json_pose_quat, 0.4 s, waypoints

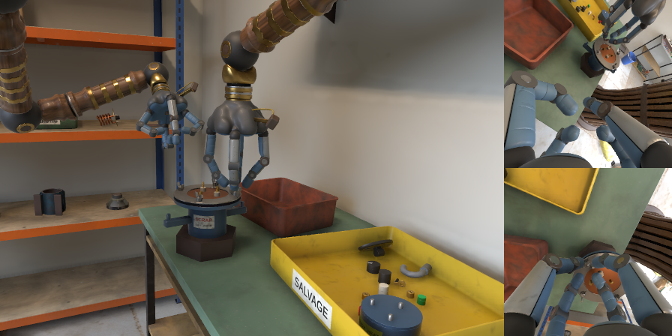R 495 -35 175, 0 0 -100, -79 61 0, 28, tips 0 -24 179, 24 0 179, 0 24 179, -24 0 179. L 499 291 219, -11 -76 -65, -10 -64 76, 14, tips 0 0 178, 34 0 132, 0 -34 132, -34 0 132. Base. Camera 16 -762 401, 57 79 -22, 82 -58 4
{"right": {"position": [0.495, -0.035, 0.175], "rotation": [0.001, 0.440, -0.898, -0.002], "gripper": 0.028, "thumb": [0.000, -0.024, 0.179], "index": [0.024, 0.000, 0.179], "middle": [0.000, 0.024, 0.179], "ring": [-0.024, 0.000, 0.179]}, "left": {"position": [0.499, 0.291, 0.219], "rotation": [0.420, 0.905, -0.066, -0.028], "gripper": 0.014, "thumb": [0.000, 0.000, 0.178], "index": [0.034, 0.000, 0.132], "middle": [0.000, -0.034, 0.132], "ring": [-0.034, 0.000, 0.132]}, "base": [0.000, 0.000, 0.000]}

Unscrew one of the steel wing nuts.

{"right": {"rotation": [0.001, 0.064, -0.998, -0.001], "index": [0.025, -0.001, 0.179]}, "left": {"rotation": [0.421, 0.905, -0.063, -0.029], "gripper": 0.013, "thumb": [0.000, -0.001, 0.178], "ring": [-0.034, 0.000, 0.133]}, "base": [-0.001, 0.000, 0.001]}
